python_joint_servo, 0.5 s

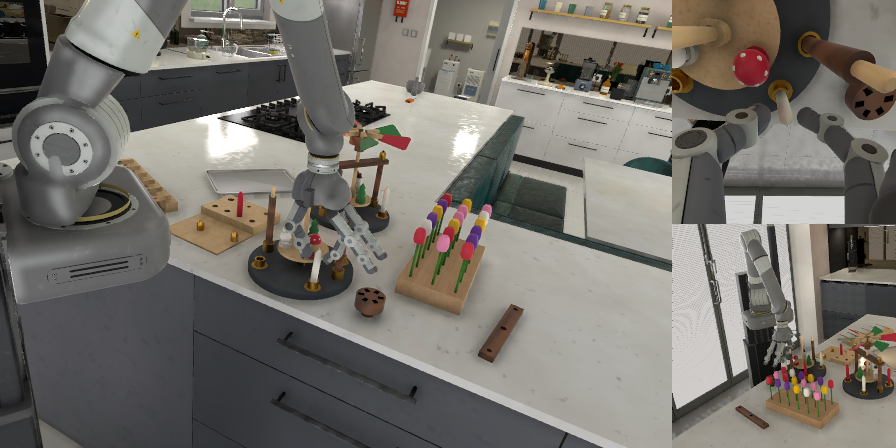R joints 22 23 25 130 -34 34 71, 474 -13 103, 5 -5 -100, 55 -83 7, 26, tips 0 -25 176, 30 124 157, 0 23 178, -30 124 158. Torso joints 880. Base. Camera -23 -698 569, 56 71 -43, 82 -56 14
arm.servo_j([0.390, 0.394, 0.430, 2.270, -0.596, 0.585, 1.232])
arm.gripper.move(0.026)
arm.move_thumb(0.000, -0.025, 0.176)
arm.move_index(0.030, 0.124, 0.157)
arm.move_middle(0.000, 0.023, 0.178)
arm.move_ring(-0.030, 0.124, 0.158)
torso.move(0.880)
base.move(0.000, 0.000, 0.000)

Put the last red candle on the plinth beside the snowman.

arm.servo_j([0.445, 0.195, 0.531, 2.217, -0.452, 0.852, 1.038])
arm.move_thumb(0.000, -0.026, 0.176)
arm.move_index(0.030, 0.125, 0.157)
arm.move_middle(0.000, 0.024, 0.178)
arm.move_ring(-0.030, 0.125, 0.157)
